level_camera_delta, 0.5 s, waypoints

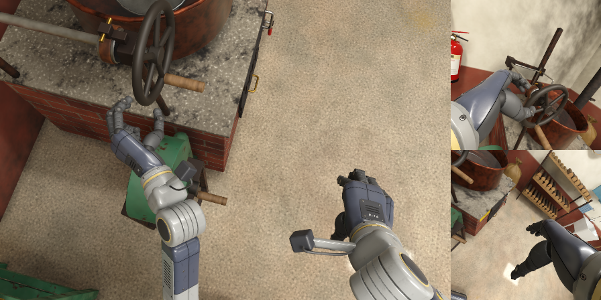R 209 666 91, 0 100 0, 26 0 97, 96, tips 15 -12 123, 21 106 124, 4 106 125, -13 107 122, -28 104 102. L -153 684 290, 7 34 94, 93 32 -19, 43, tips 15 -18 124, 24 -76 125, 7 -76 125, -10 -40 66, -21 -39 60. Camera 1906, 1 96 29, 100 -1 0

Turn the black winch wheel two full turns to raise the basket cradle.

R500500500500500500500 L486454601461501478500t500500500i500500500m500500500r500500500l500500501
